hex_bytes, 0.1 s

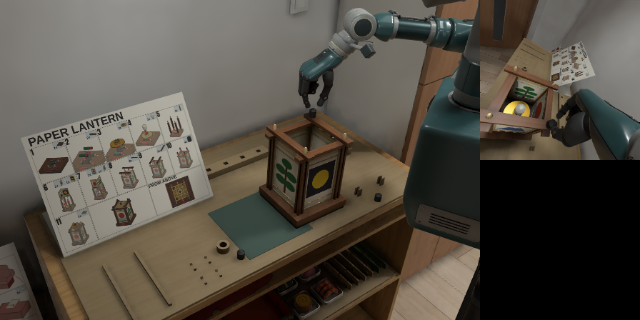R 195 608 1116, 0 100 0, -98 0 -21, 8, tips 15 30 125, 15 62 126, 7 43 74, -10 40 66, -21 39 60. Base. Camera 881, 0 58 82, 100 0 0

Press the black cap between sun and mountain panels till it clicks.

800800800800800800FFC8018198008027D2801800800800800800800800800800800800800
